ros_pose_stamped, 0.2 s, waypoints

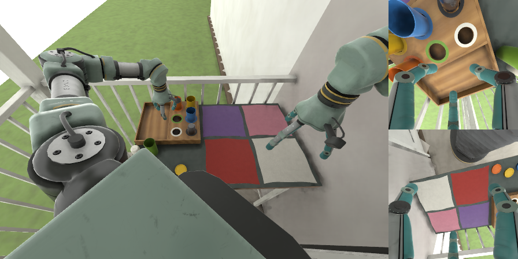R 452 -12 341, 0 0 -100, 0 100 0, 142, tips 0 -82 147, 71 41 147, -71 41 147. L 389 525 139, 2 2 -100, -72 -69 -3, 71, tips 0 44 146, 38 -21 146, -38 -22 146. Base. Head 41 53. Camera 79 50 701, 45 40 -80, 66 -75 0
right_pose: {position: {x: 0.4525, y: -0.0123, z: 0.3412}, orientation: {x: -0.002, y: -1.000, z: 0.000, w: 0.002}}
right_gripper: {position: 0.1421}
right_thumb: {thumb_x: 0.0000, thumb_y: -0.0818, thumb_z: 0.1467}
right_index: {index_x: 0.0707, index_y: 0.0408, index_z: 0.1467}
right_middle: {middle_x: -0.0707, middle_y: 0.0408, middle_z: 0.1467}
left_pose: {position: {x: 0.3892, y: 0.5252, z: 0.1394}, orientation: {x: -0.919, y: 0.393, z: -0.004, w: 0.014}}
left_gripper: {position: 0.0714}
left_thumb: {thumb_x: 0.0000, thumb_y: 0.0441, thumb_z: 0.1460}
left_index: {index_x: 0.0377, index_y: -0.0215, index_z: 0.1463}
left_middle: {middle_x: -0.0378, middle_y: -0.0218, middle_z: 0.1465}
base: {forward: 0.0000, left: 0.0000, turn_left: 0.000}
head: {pan: 0.719, tilt: 0.921}

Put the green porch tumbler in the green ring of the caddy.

right_pose: {position: {x: 0.4524, y: -0.0127, z: 0.3410}, orientation: {x: -0.002, y: -1.000, z: 0.000, w: 0.001}}
left_pose: {position: {x: 0.3017, y: 0.4885, z: 0.1394}, orientation: {x: -0.923, y: 0.385, z: -0.009, w: 0.021}}
left_gripper: {position: 0.0716}
left_thumb: {thumb_x: 0.0000, thumb_y: 0.0443, thumb_z: 0.1461}
left_index: {index_x: 0.0372, index_y: -0.0213, index_z: 0.1464}
left_middle: {middle_x: -0.0382, middle_y: -0.0219, middle_z: 0.1465}
base: {forward: 0.0003, left: 0.0000, turn_left: 0.000}
head: {pan: 0.717, tilt: 0.920}
